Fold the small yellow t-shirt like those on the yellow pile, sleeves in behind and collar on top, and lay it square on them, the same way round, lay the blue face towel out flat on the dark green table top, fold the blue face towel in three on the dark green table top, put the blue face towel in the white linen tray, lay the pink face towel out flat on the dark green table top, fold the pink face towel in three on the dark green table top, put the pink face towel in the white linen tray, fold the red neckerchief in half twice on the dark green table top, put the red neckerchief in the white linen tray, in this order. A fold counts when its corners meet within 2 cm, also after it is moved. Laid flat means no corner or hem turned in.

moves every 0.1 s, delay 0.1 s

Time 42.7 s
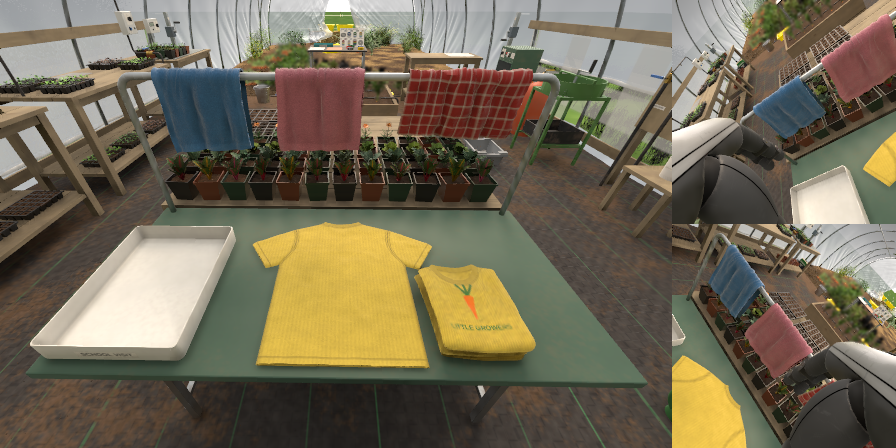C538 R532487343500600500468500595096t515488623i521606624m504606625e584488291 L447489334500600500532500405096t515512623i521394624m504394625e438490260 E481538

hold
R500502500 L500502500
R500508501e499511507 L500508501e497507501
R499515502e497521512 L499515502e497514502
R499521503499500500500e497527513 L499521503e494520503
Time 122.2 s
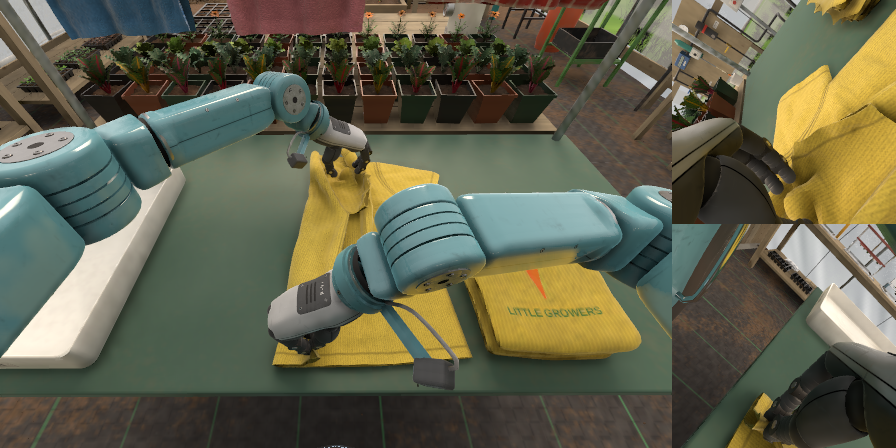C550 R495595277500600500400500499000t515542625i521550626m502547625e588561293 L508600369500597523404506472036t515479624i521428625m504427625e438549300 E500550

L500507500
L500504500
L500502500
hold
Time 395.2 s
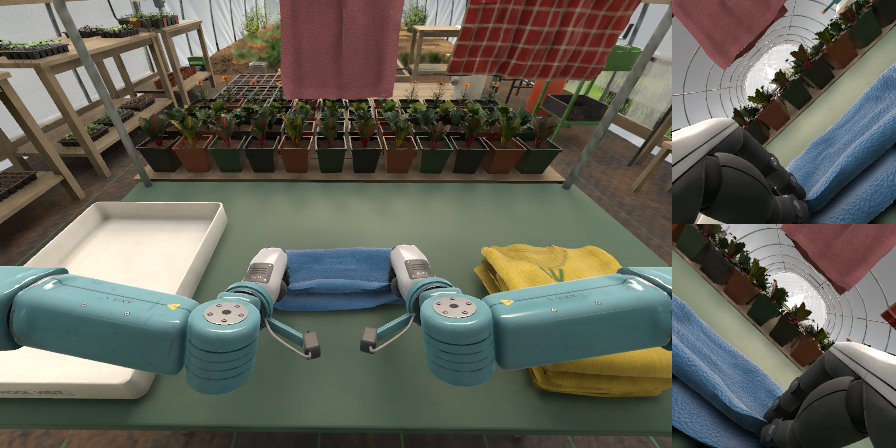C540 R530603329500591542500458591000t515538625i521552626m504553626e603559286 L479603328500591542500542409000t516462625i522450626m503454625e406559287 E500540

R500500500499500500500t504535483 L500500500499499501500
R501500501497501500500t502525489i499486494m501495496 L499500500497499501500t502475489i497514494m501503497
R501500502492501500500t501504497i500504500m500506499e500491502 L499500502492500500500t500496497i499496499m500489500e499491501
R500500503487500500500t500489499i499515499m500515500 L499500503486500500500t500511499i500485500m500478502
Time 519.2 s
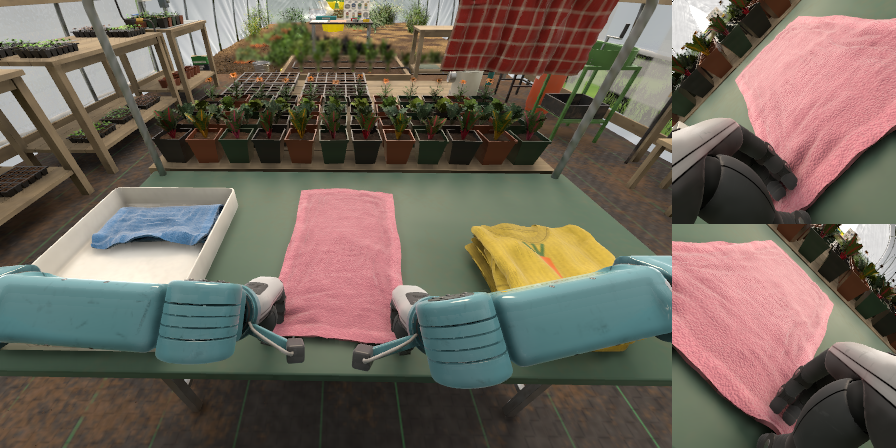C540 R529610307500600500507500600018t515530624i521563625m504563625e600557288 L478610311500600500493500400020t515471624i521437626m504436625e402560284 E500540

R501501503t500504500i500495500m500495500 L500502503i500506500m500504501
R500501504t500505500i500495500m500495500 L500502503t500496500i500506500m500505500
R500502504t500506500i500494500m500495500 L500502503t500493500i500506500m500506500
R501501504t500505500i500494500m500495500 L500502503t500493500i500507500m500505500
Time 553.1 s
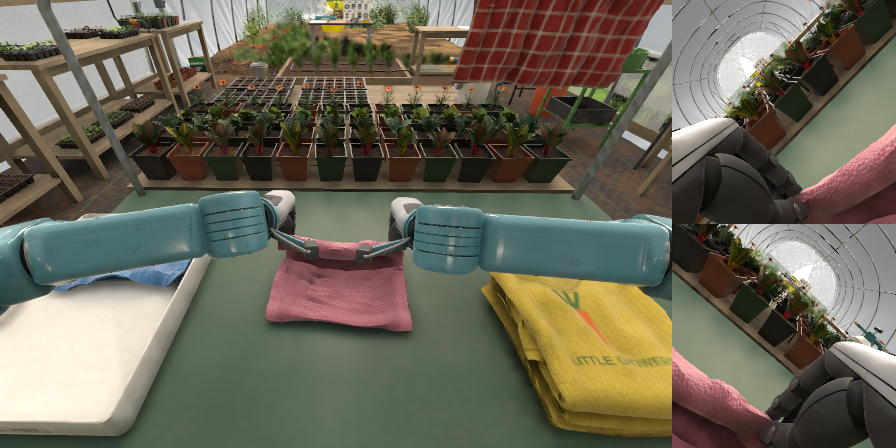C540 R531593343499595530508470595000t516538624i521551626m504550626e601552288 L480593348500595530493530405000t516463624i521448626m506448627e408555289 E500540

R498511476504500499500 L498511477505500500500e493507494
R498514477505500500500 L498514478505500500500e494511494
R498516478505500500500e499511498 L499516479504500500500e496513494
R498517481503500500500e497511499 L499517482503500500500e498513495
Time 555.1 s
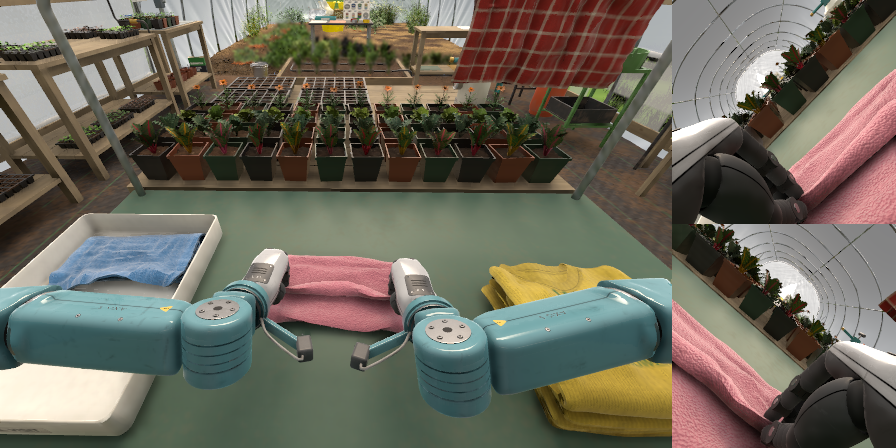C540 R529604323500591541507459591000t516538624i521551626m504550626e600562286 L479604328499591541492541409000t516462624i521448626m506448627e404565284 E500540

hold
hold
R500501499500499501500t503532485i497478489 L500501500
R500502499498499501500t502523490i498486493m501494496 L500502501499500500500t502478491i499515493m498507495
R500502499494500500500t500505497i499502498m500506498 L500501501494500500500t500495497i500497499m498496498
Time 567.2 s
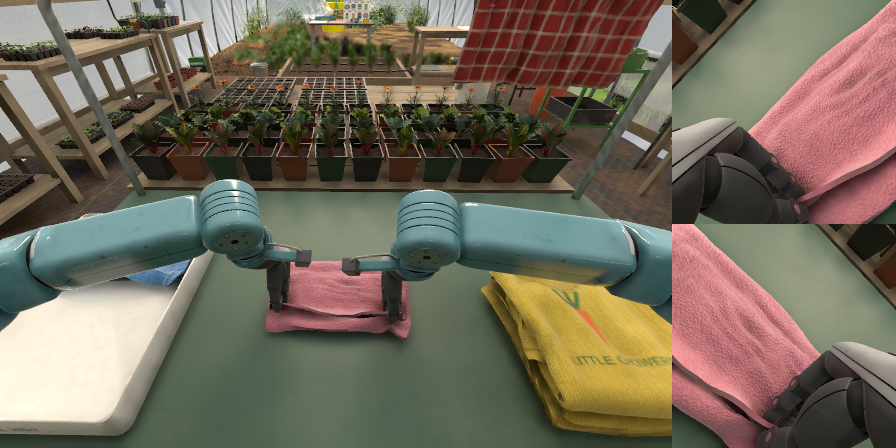C540 R527608318500595469507531595003t515532626i522550625m504551626e596556290 L478608324500595469493469405000t515464626i521449626m504449625e408559288 E500540

Rt503531489i498484493m501493495 Lm501511494
Rt504538482i497478489m501489493 Lt504463482m501511494
hold
hold
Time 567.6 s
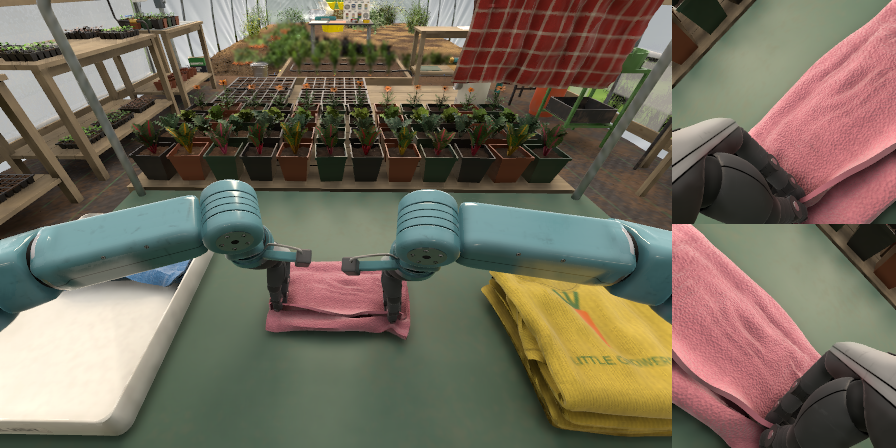C540 R527608318500595469507531595001t514535625i519550625m503551625e596556290 L478608324500595469493469405000t515462625i521451625m504450625e408559288 E500540

hold
hold
hold
R500499499502500500500 L500499500502500500500
R500497498504500500500 L500496499505499500500
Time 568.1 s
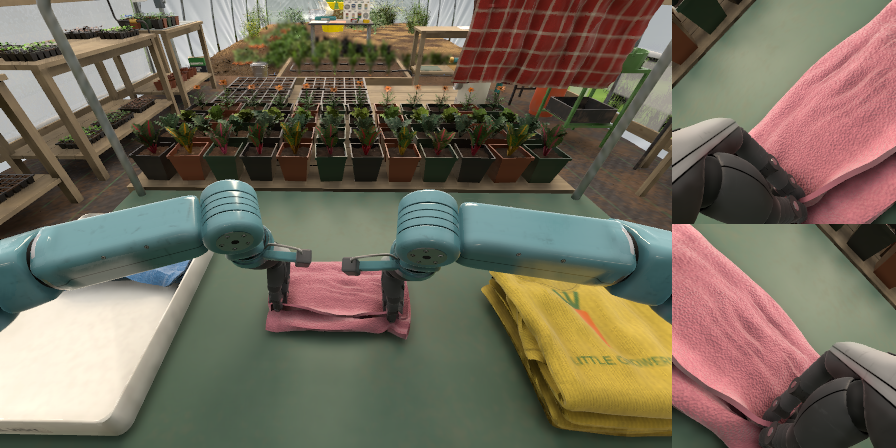C540 R527608318500595469507531595000t516536625i522550626m502549624e596556290 L478608323500595469493469405000t515462625i521451625m502452624e408559288 E500540

R500494498507500500500 L500493498508499500500
R501492498510500500500 L500491497510500500500
R501491496512500500500 L500491496511500500500
R500491495512500500500 L500491495512500500500
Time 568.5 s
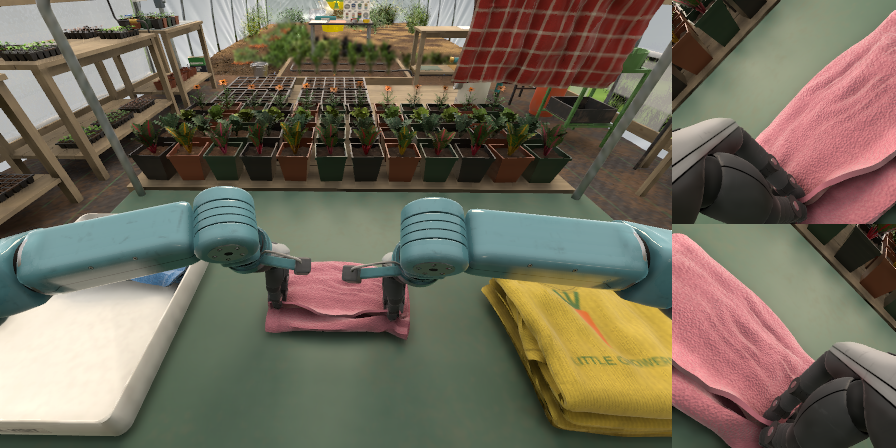C540 R527606318500598479507521597000t516536625i522550626m502548624e598555289 L478606323500598479493479402000t515462625i521450625m502452624e406558287 E500540

R500493494512500500500 L499492494513500501500
R501495493513500500500 L499494492513500501500
R502497492513500500500 L500497491513500500500
R502499491513500500500 L500500491513500500500
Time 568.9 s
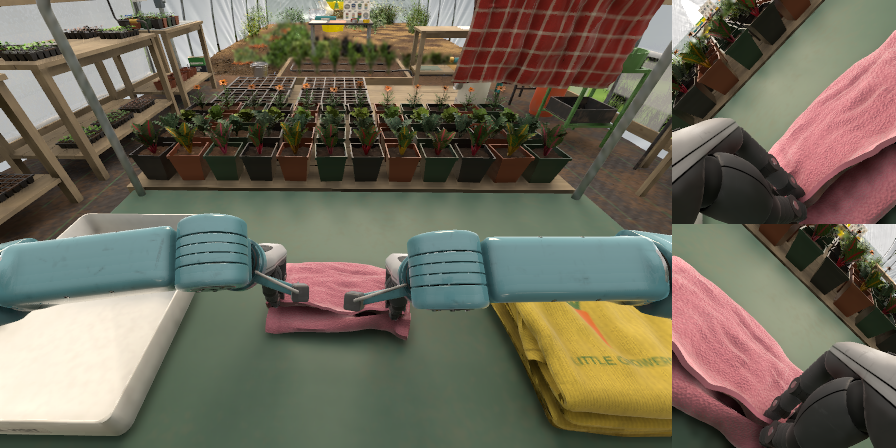C540 R527603316500600498507502600000t516537625i522551626m502548624e599555289 L478602321499600498493498400000t515461625i521450625m502452624e404559286 E500540

R501502491513500500500i496477488 L499502490513500500500
R501504491512500500500e498505500 L499503490513500500500e498506497
R500505493511500499500 L500505493511500500500
R500506496509500499500 L500506496509500500500
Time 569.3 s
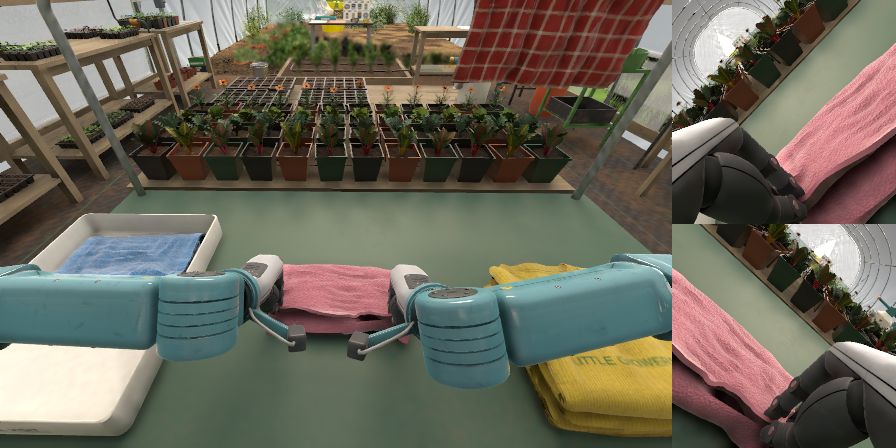C540 R528603313500599517507483598000t516537625i522551626m502548624e599558288 L478603318500598517493517402000t515461625i521450626m502452624e402561284 E500540

R500506497506500500500 L500506497506500500500
R500505498504499500500t503534484 L500505498503500500500
hold
R500501500500500500500
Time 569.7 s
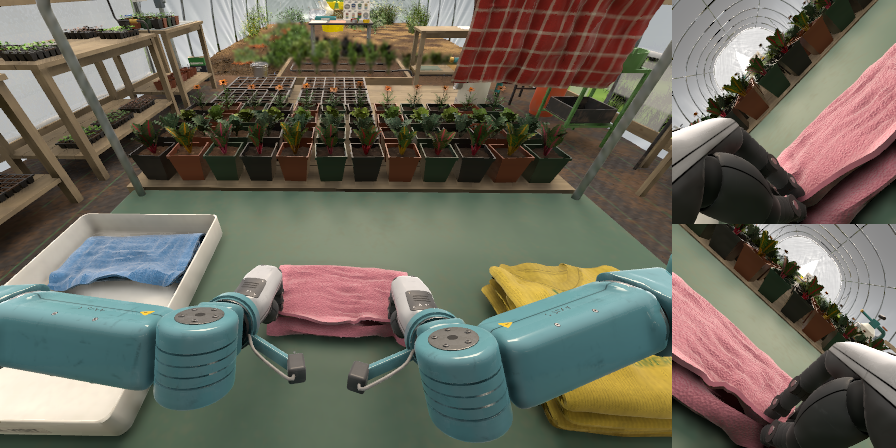C540 R528605312500596527507473596000t516538625i522552626m502548624e598560288 L478605317500596527493527404000t515461625i521450626m502452624e402564283 E500540

hold
hold
R500501499t503530486i496478490m503493496 L500501499t504468485i497521490m503506496
R500501499498500500500t501515494i498492496m502502499 L500502497499500500500t502484493i499507497m502498499
R500501498494500500500t499497499i499507499m501512501 L500501497494500500500t500503498i500491499m500488500
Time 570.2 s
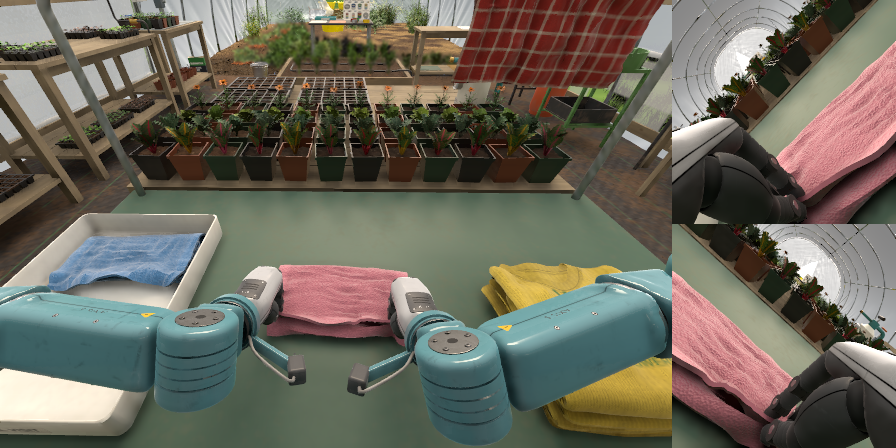C540 R528605312500596527507473596000t516538625i523552626m503549624e598560288 L478605316500596527493527404000t515461625i521450626m503452624e403564283 E500540

R500500498490500500500t499490500i499513499m500512500 L500499498490500500500t500511499i499486500m500488500
R500499498487500500500t499488500i499513499m500515501 L499499499488500500500t501513500i499485499m500485501
R500499499486500500500i499511499m501512501 L499499499487500500500m500491501
R499499498486500500500t500497500m501507500 L500499498486500500500t500503500i500496500
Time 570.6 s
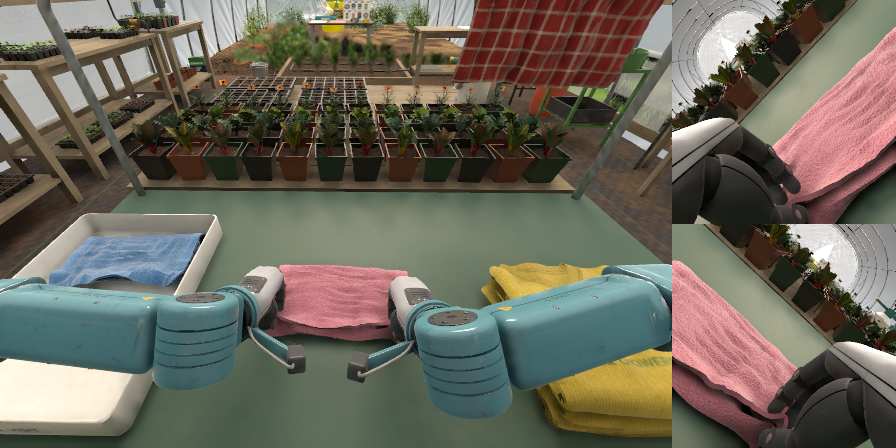C540 R528605310500599514507486599016t515531624i522563625m504562625e599559288 L478605315500599515493515401016t515469624i521438625m504439625e402563284 E500540

R500499497487501500500i500499500m501500500e501492501 L500499497486500500500i500500501m500499500e501491503
R499498494489500501500m500498500 L500499494489500500500t500499500i500501500m500501500
R499498492492500500500m499497500 L500499492492500500500
R499500492496500500500i500498500 L499500491i500501500
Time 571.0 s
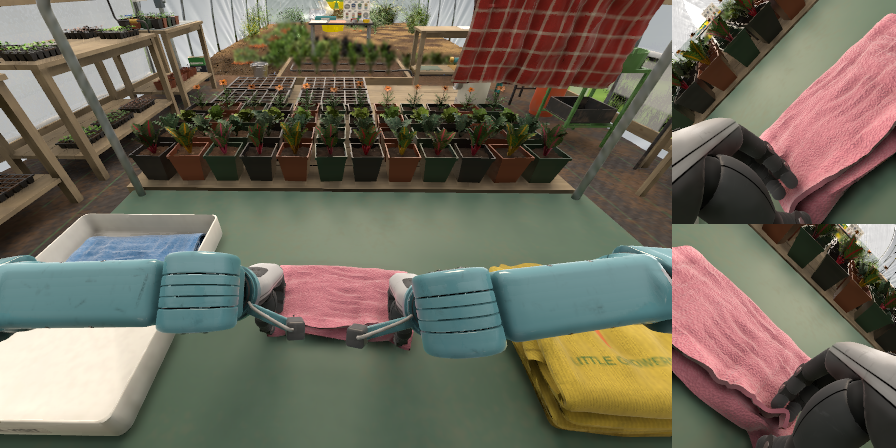C540 R528605308500600495507505600024t515528624i521567625m505567625e599557288 L478605313500600496493496400023t515472624i521434626m504434625e403560285 E500540

R500500492 L499500492
R500500491 L499500492
R499500492 L500500492
R499500493 L499500492499500500500
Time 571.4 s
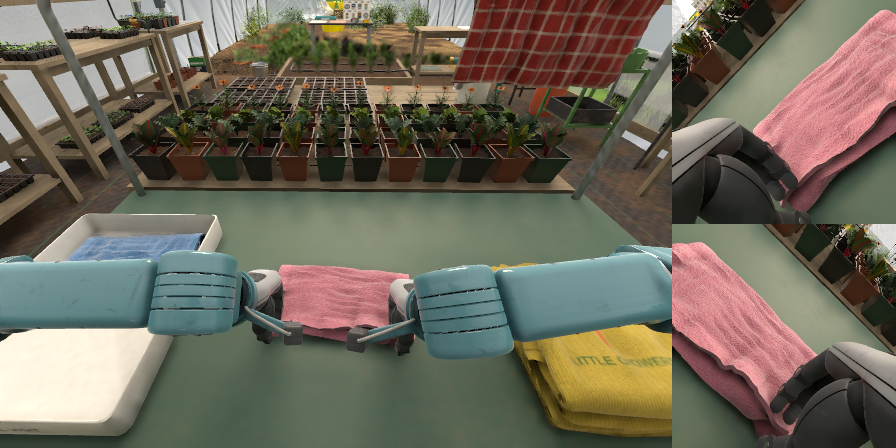C540 R527605304500600492507508599022t515528624i521565625m504566625e599557288 L477605309500600492493492401022t515472624i521435626m504435625e402560284 E500540

R500499493 L500499493500500500500
R500497493501500500500 L500496494502500500500
R499494494504500500500 L500494494504500500500
R499490497507500500500e496488504 L500490497506500500500
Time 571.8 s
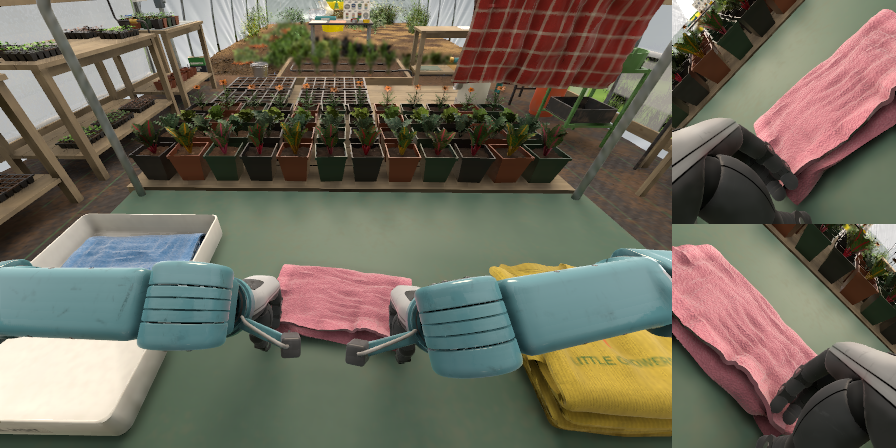C540 R527604301500600492507508599022t515528624i521565625m504566625e598557289 L477604306500600493493493400022t515472624i521435626m504435625e402561284 E500540

R500487500508500500500e497479506 L500487500508500500500
R501486503509500500500e497476505 L500486503509500500500
R501487506509500500500e497479504 L501487505509500500500
R500491505e498486502 L501492504506500500500
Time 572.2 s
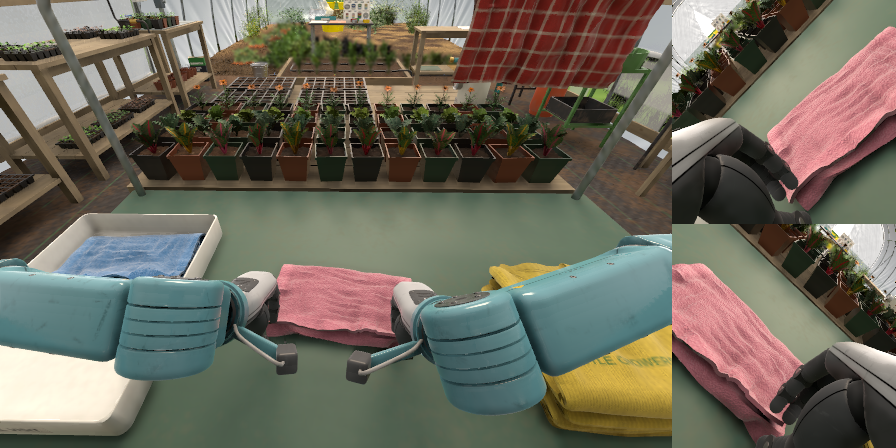C540 R527599301500600504507496600022t515528624i521565625m504565625e597550290 L477599306500600504493504400022t515472624i521435626m504435625e402559285 E500540

L500498502
hold
L500500500
L500500500499500500500
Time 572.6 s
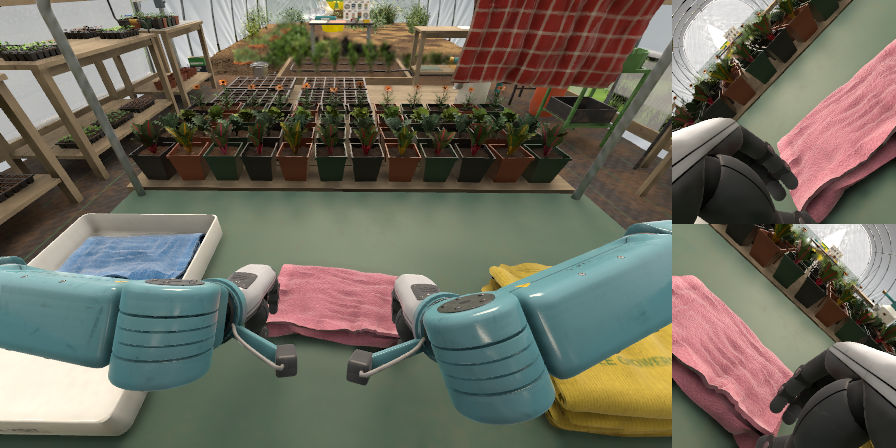C540 R527597303500600508507492599022t515528624i521565625m504565625e597547291 L477597307500600509493509401022t515472624i521435626m504435625e403558285 E500540

R501501500498501500500 L499502502497501500500
R502503501494501500500 L498504505494502500500
R503505502490502500500 L498506507490502500500
R503506502489503500500 L498508507488503500500
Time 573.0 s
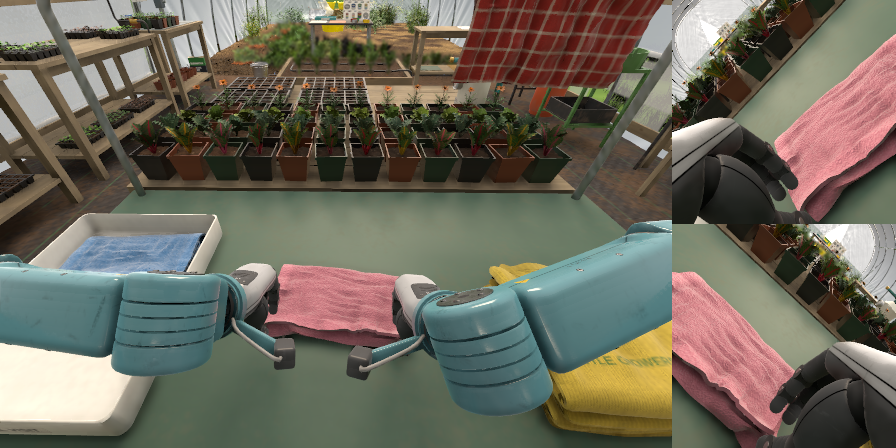C540 R528598303500600504508496600022t515528624i521565625m504565625e597547291 L477598308500600505492505400022t515472624i521435626m504435625e402558285 E500540

R503507500490503499500 L498509505490503500500e496497497
R502508499493502499500 L499510502493502500500e497499498
R501510498 L500510500
R501511497 L500511498
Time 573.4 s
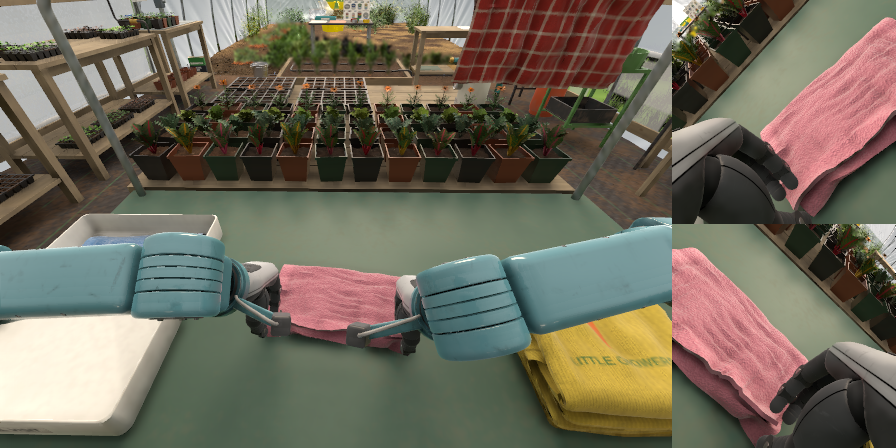C540 R529601303500600490512509599022t515528624i521565625m504565625e599548290 L476602310500600490488490401022t515472624i521435626m504435625e400558284 E500540

R500510497 L500509498
R500509498 L500507499
R500508498 L500506499
R500506499 L500504499
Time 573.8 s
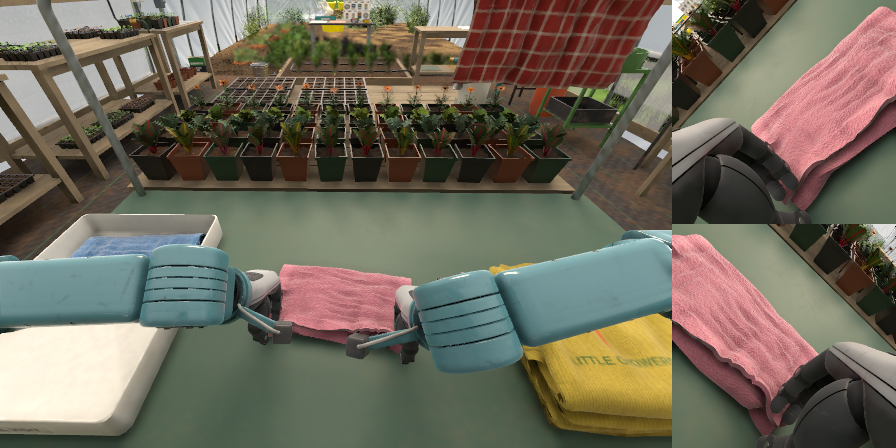C540 R529605301500599490512510599022t515528624i521565625m504565625e599551290 L476606309500599490488490401022t515472624i521435626m504435625e400560283 E500540

hold
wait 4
Li501500499
R500501500 L500501500
R500503500i500501501 L500503500
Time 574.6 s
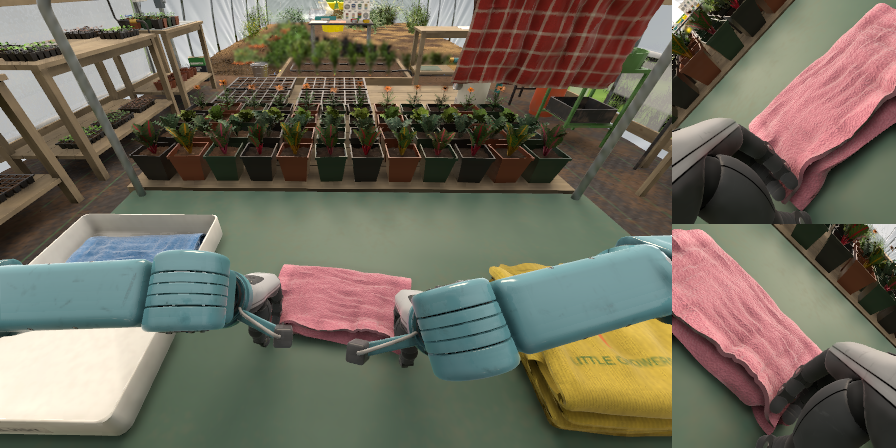C540 R529607301500599490512510599022t515528624i521565625m504565625e598552290 L476607309500599490488490401022t515472624i521435625m504435625e400560283 E500540

L500505500
R500502500 L500505499
R500502500 L500505499i500500501
L500504499499500500500
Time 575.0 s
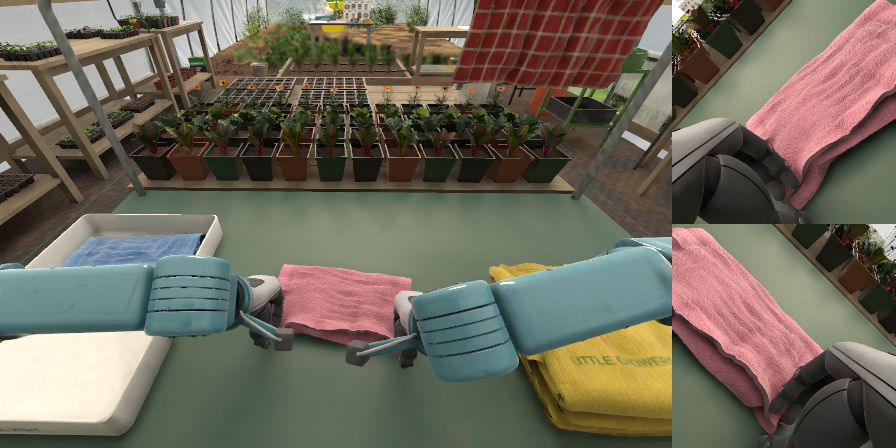C540 R529607301500600490512510599022t515528624i521565626m504565625e598552290 L476608309500599490488490401022t515472624i522435625m504435625e400561283 E500540

R500502500 Li499500501
hold
R500502500 Lm501499500
Ri500502500
R500503500m501500500 Li500499500m501499501
Lm500499501
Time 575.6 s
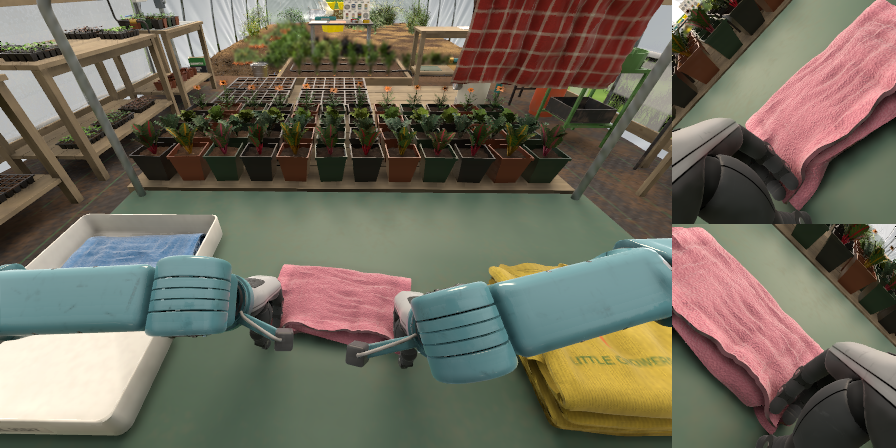C540 R529608301500600490512510599022t515528624i521564626m504565625e598553290 L476608309500599490488490401022t515472624i521435626m504435625e400561283 E500540

hold
Rm500500501
Ri500503500
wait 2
R500497499i500503501 L499499500500500500500
R500493500 L499494500m499499500
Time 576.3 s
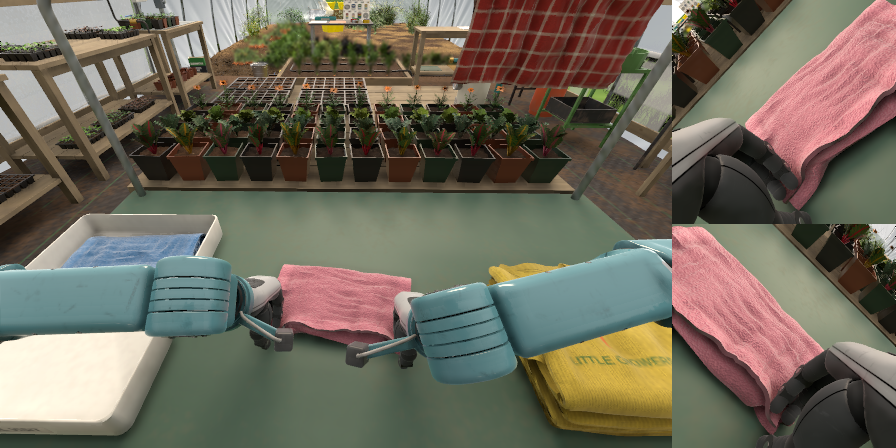C540 R529608301500600490512509599022t515528624i521565625m504565626e598553290 L476608309500599490488490401022t515472624i521435625m504435625e400561283 E500540

R500488500500499501500 L499489500501500500500
R500485501502499501500m500500499 L500485500502500500500
R499484502505500500500i500499500 L503483502505500500500m500501500
R496486504507501500500i500498500 L506484503507501500500
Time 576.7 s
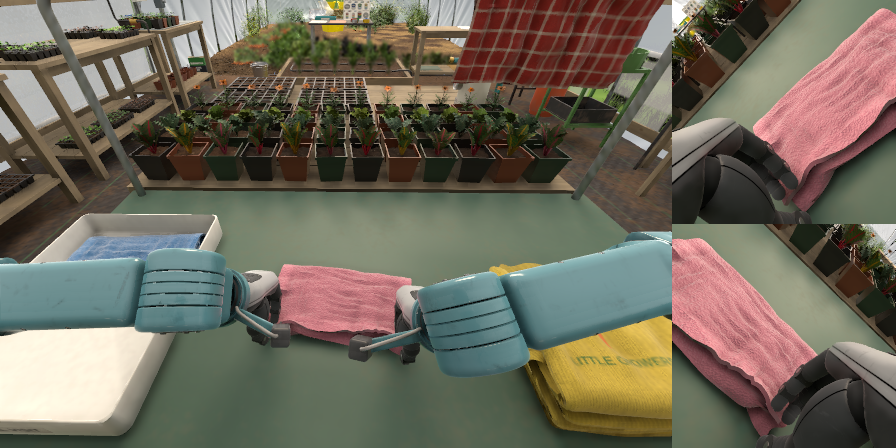C540 R529603301500600491511509599023t515528624i521568626m504565626e599551289 L476604309500600492488492401023t515472624i521434625m504434625e400560283 E500540

R494488506507501500500e491490506 L507487505507501500500
R494490507507501500500e491486506 L507489505506501500500
R495492506505501500500e492487504 L506492505505501500500
R497495504503501500500e495490502 L505494503504500500500
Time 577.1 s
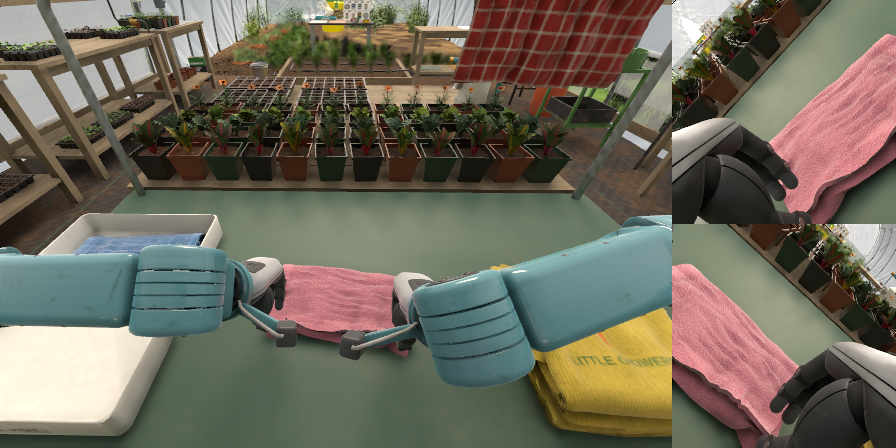C540 R527598304500600502513499599022t515528624i521566626m504565625e596546291 L479598311500600501487501401022t515472624i521434625m504435625e402558285 E500540

R498498502e497494502 L503498501502500500500
hold
L499500501
R500499500
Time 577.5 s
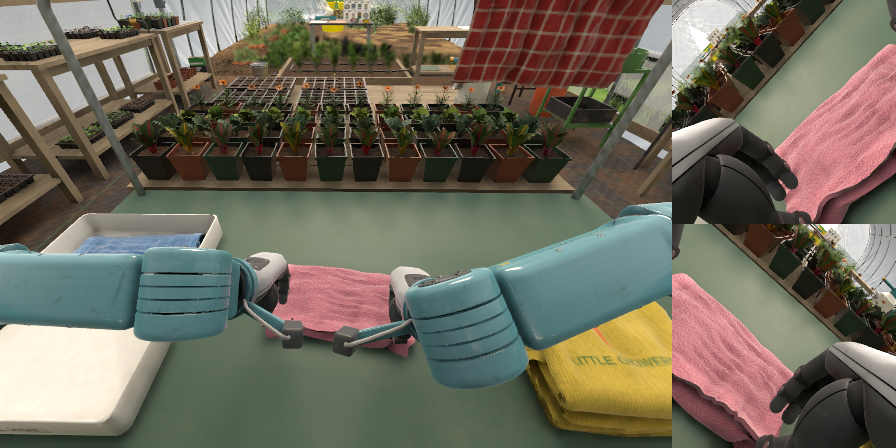C540 R526596305500600504514496599022t515528624i521566626m504565625e594543292 L480597312500600505487505401022t515472624i521434625m504435625e403557286 E500540

L500500500
hold
R500500501 L500501501 B499500500
R500500503 L500500503 B497500500
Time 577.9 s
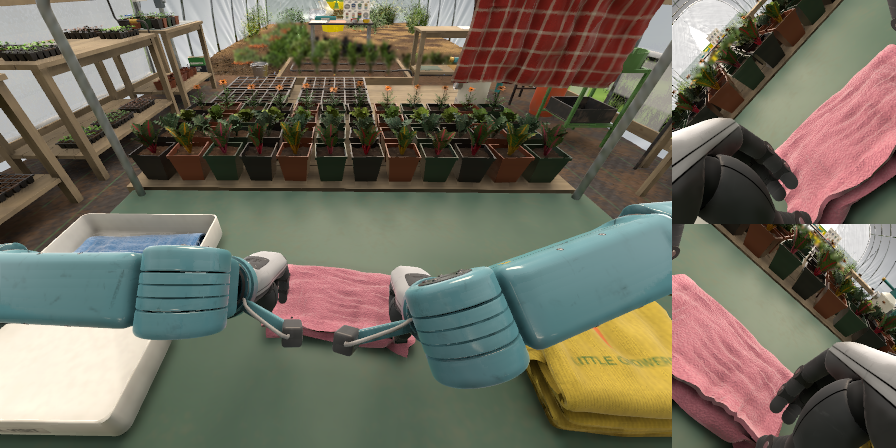C540 R526596305500600504514496599022t515528624i521566626m504565625e594543292 L480596312500600505487505401022t515472624i521434625m504435625e403557286 E500540

R501500506 L500500506 B494500500
R501500509 L501500509 B491500501
R501500511 L501500511 B489500501
R500500512 L500499512 B488500501
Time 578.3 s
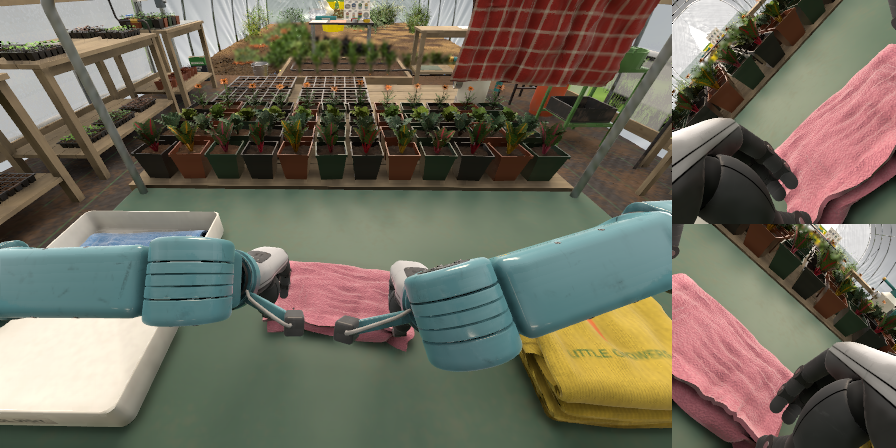C540 R526596308500600504514496599022t515528624i521566626m504565625e595543292 L480596315500600505487504401022t515472624i521434625m504435625e403557287 E500540

R500500513 L500500514 B487500501
R501500514 L501500514e501496501 B486500501
R501500514 L501500514 B486500501
R501500513 L501500513 B487500501
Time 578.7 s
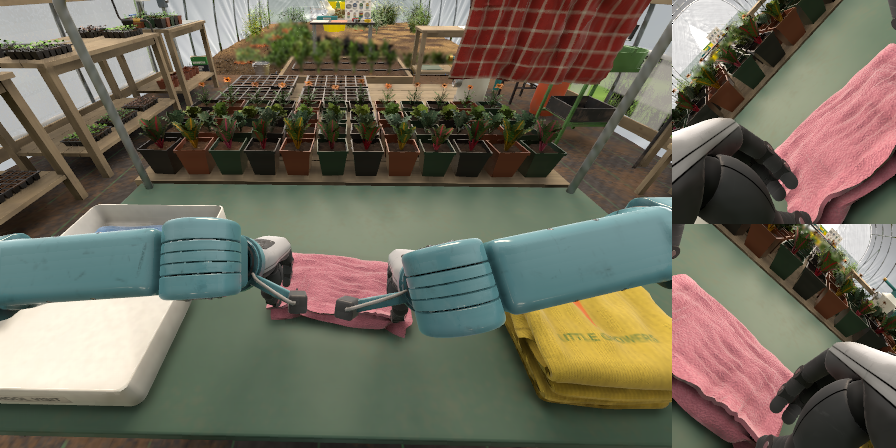C540 R526596314500600504514496599022t515528624i521566626m504565625e596543292 L480597321500600505487505401022t515472624i521434625m504435625e404557287 E500540

R500501511 L500501512500501500500 B489500500
R500500509 L500500509 B491500500
R501500507 L500500507 B494500501
L501500504 B497500501
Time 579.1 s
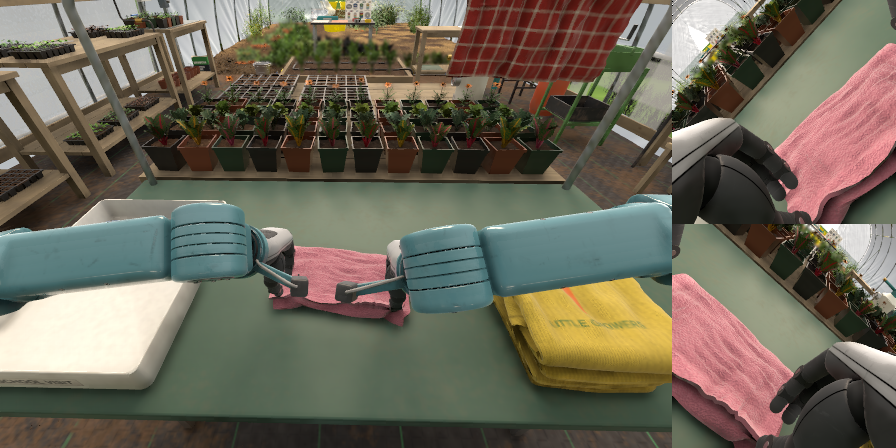C540 R527596318500600504514496599022t515528624i521566626m504565625e597543292 L480597325500600505486504401022t515472624i521434625m504435625e404556287 E500540

hold
hold
R500500500
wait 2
R500503500501500500500t500495500i500505500m500505500 L501503500501500500500t500505500i500495500m500494500
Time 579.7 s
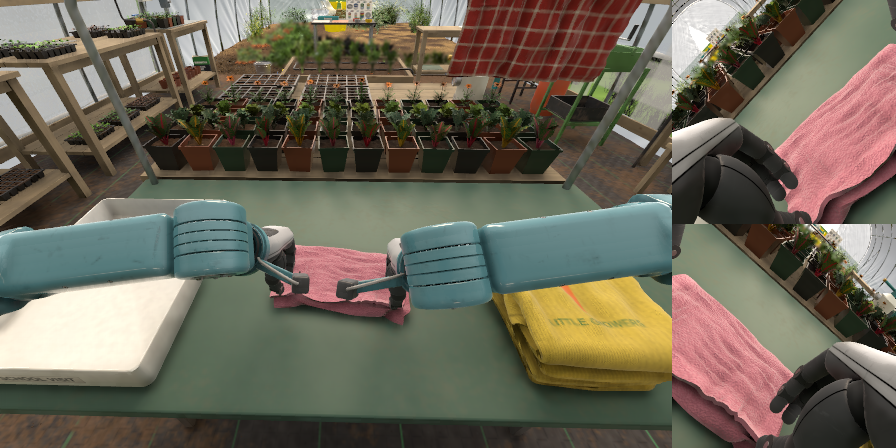C540 R527596319500600504514496599022t515528624i521566626m504565625e597543291 L481597326500600505486505401022t515472624i521434625m504435625e405556287 E500540

R500506499502501500500t500493500i500507500m500507500 L501506499502499500500t500507500i500493500m500493500
R499510498504501500500t500494500 L502509499503499500500t500506500
R499512498505501500500 L502511499504499500500
R500513499504501500500 L501513499505499500500
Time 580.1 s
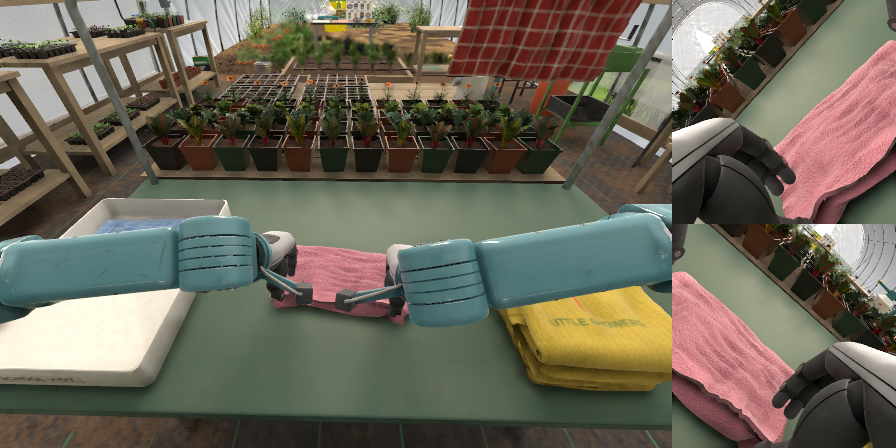C540 R527600319500600508515492599035t515522624i521572626m504572625e596545291 L481600326500600508487508401035t515478624i521428626m504428625e405558287 E500540

R500513500504501500500 L500513499504499500500
R500513499503501500500 L500512499503500500500
R500511499 L500511499
R500508500501500500500 L500509500
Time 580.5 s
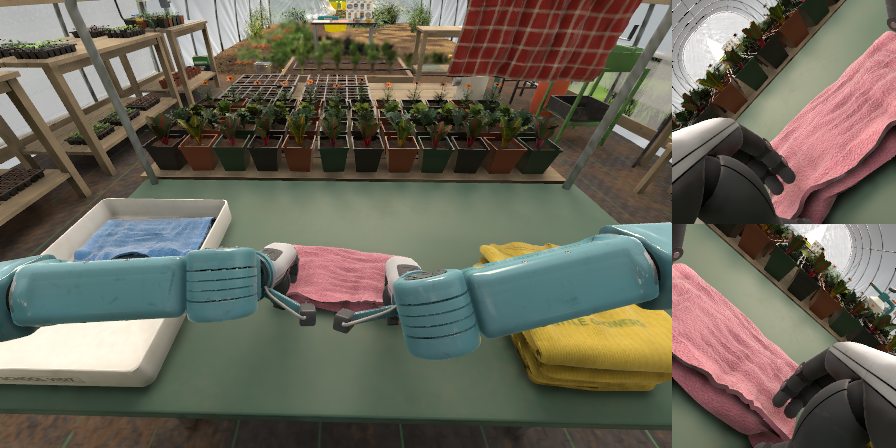C540 R527605318500599513516487598036t515521624i521573626m504572625e595549292 L482605326500599513487513402036t515479624i521427626m504428625e405562286 E500540

R500506500 L500506501
L500503500
R500501500
hold
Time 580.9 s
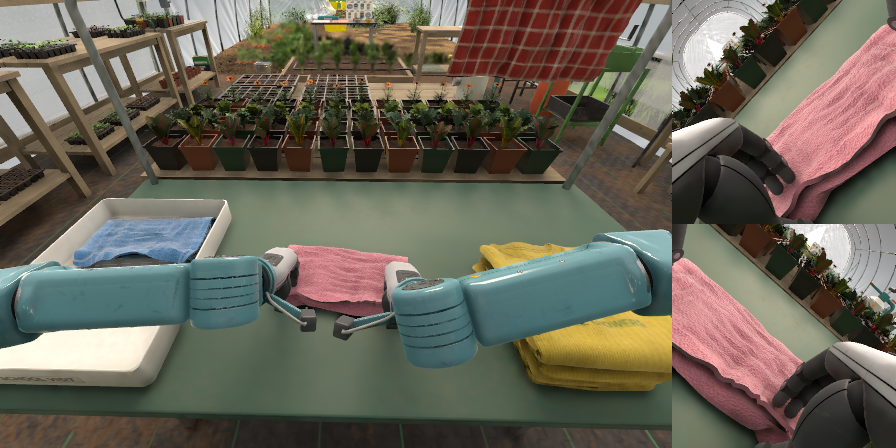C540 R527607318500599514516486598036t515521624i521573626m504572625e595551291 L481607326500599513487513402036t515479624i521427626m504428625e405563285 E500540

hold
R500501500 L500501500501500500500
R500502500 L500503500
R500502501 L500504500
R500502501 L500504501
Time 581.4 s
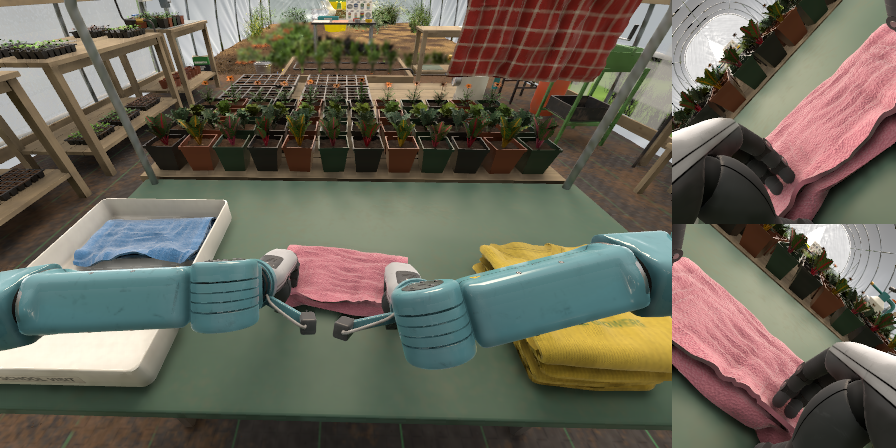C540 R527608319500599514516486598036t515521624i521573626m504572625e595551291 L481608326500599514487514402036t515479624i521427626m504428625e405564285 E500540

L500503501
R500501500 L500503501
R500501500
L500502500m501499500
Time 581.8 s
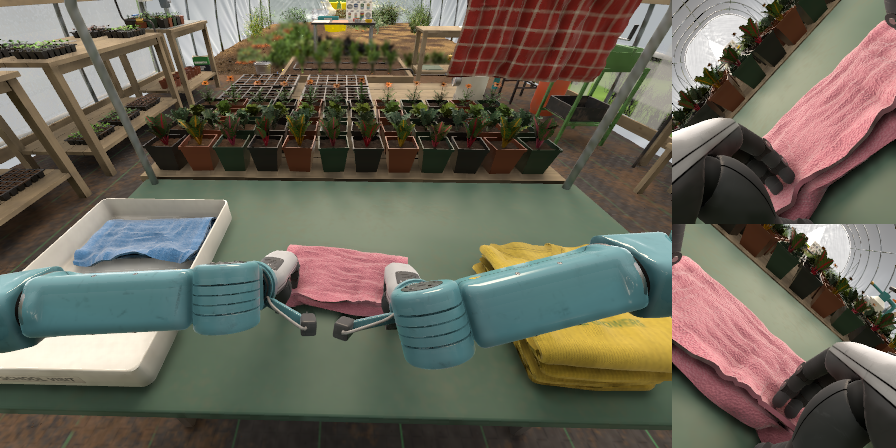C540 R527608319500599514516486598036t515521624i521573626m504572625e595552291 L481609326500599514487514402036t515479624i521428625m504428625e405564285 E500540

R500501500
R500502500
hold
L500502500
